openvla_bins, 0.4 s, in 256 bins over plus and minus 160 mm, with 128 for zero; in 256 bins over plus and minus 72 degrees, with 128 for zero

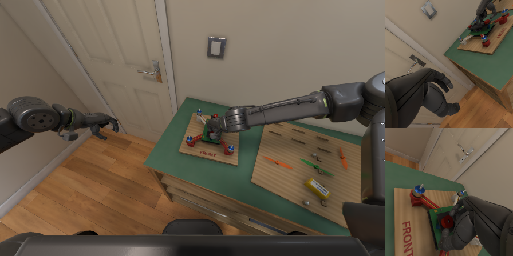R 91 31 585, 1 66 75, -40 -68 61, 19, tips 13 18 90, 14 60 92, 5 38 53, -8 34 48, -19 34 44. L -315 20 490, 0 64 77, -50 67 -56, 32, tips 13 -17 104, 20 -62 105, 5 -62 105, -8 -34 55, -18 -32 50. Base. Head 0 50. Camera 561, 0 -64 -77

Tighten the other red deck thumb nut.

127 127 129 128 90 84 61 129 129 129 128 128 128 128 128 134 128 127 131 129 126 132 128 128 128 128 128 128 103 128 128 128 128 128 128 128 128 128 128 128 128 128 128 128 128 128 128 128 128
